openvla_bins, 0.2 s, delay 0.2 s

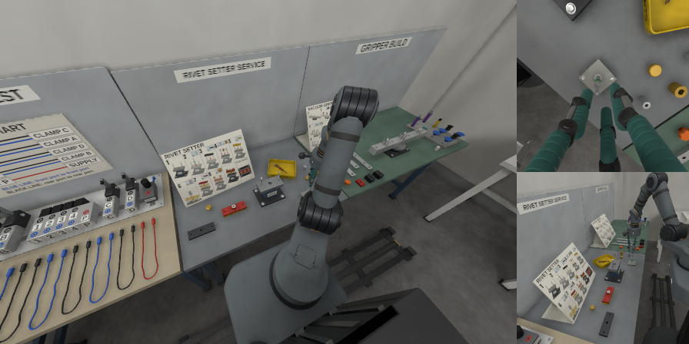R 277 49 879, -1 64 77, -41 -70 58, 29. Camera 823, 0 -66 -75

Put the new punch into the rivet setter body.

128 129 128 128 128 128 57
